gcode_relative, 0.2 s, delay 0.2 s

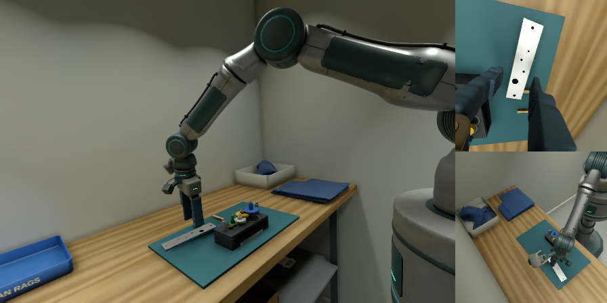R 712 112 76, 14 -12 -98, 94 -29 17, 51. Base. Camera 178 582 370, 60 -79 -13, -80 -59 -8

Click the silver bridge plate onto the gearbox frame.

G91 G1 X-0.1 Y-0.6 Z0.0 A0.0 B0.0 C0.0 S50.0
